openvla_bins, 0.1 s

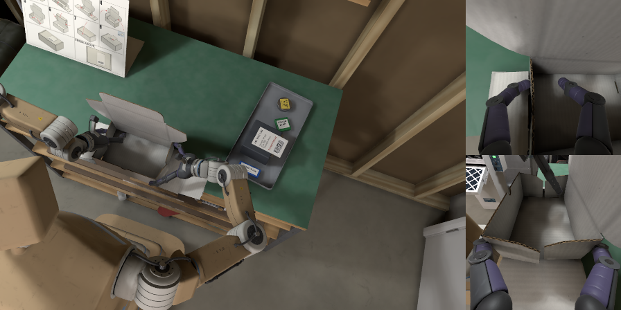R -253 23 1241, -87 -13 47, 33 -87 37, 126, tips 0 -85 139, 0 82 140. L -423 -77 1260, 29 -25 93, 94 27 -22, 46, tips 0 33 146, 0 -29 145. Base. Camera 1230, 9 -36 -93

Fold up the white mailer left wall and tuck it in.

129 128 128 128 128 128 255 128 128 128 128 128 128 127 125 124 121 141 122 131 128 128 128 128 128 128 128 128 128
